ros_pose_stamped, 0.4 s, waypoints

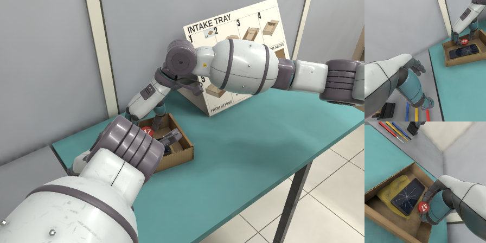R 799 54 44, 17 -5 -98, 20 98 -2, 30, tips 21 29 154, 30 82 155, 6 77 154. L 576 304 154, -1 1 -100, -99 -15 1, 92, tips 20 -7 153, 30 -119 155, 5 -119 154. Base. Camera 164 459 710, 58 -50 -65, -66 -75 -1
right_pose: {position: {x: 0.7992, y: 0.0539, z: 0.0441}, orientation: {x: 0.100, y: 0.991, z: -0.017, w: 0.087}}
right_gripper: {position: 0.0296}
right_thumb: {thumb_x: 0.0210, thumb_y: 0.0294, thumb_z: 0.1536}
right_index: {index_x: 0.0303, index_y: 0.0816, index_z: 0.1546}
right_middle: {middle_x: 0.0056, middle_y: 0.0772, middle_z: 0.1540}
left_pose: {position: {x: 0.5757, y: 0.3037, z: 0.1537}, orientation: {x: 0.757, y: -0.654, z: -0.006, w: 0.001}}
left_gripper: {position: 0.0916}
left_thumb: {thumb_x: 0.0200, thumb_y: -0.0072, thumb_z: 0.1531}
left_index: {index_x: 0.0300, index_y: -0.1191, index_z: 0.1549}
left_middle: {middle_x: 0.0055, middle_y: -0.1191, middle_z: 0.1545}
base: {forward: 0.0000, left: 0.0000, turn_left: 0.000}

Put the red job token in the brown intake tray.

right_pose: {position: {x: 0.7989, y: 0.0534, z: 0.0248}, orientation: {x: 0.100, y: 0.991, z: -0.017, w: 0.089}}
right_gripper: {position: 0.0150}
right_thumb: {thumb_x: 0.0221, thumb_y: 0.0462, thumb_z: 0.1496}
right_index: {index_x: 0.0297, index_y: 0.0722, index_z: 0.1520}
right_middle: {middle_x: 0.0060, middle_y: 0.0723, middle_z: 0.1520}
left_pose: {position: {x: 0.5755, y: 0.3037, z: 0.1537}, orientation: {x: 0.757, y: -0.654, z: -0.006, w: 0.001}}
left_gripper: {position: 0.0913}
left_thumb: {thumb_x: 0.0197, thumb_y: -0.0066, thumb_z: 0.1533}
left_index: {index_x: 0.0303, index_y: -0.1199, index_z: 0.1548}
left_middle: {middle_x: 0.0055, middle_y: -0.1193, middle_z: 0.1545}
